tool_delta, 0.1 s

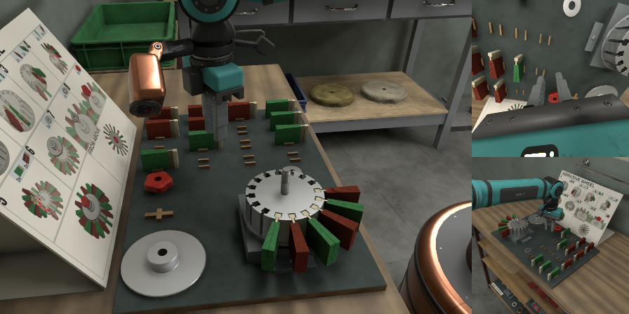R -39 339 572, 0 100 -1, 51 -1 -86, 22. Camera 441, -1 57 82, 100 1 0

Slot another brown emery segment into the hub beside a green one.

R517416517501500530500
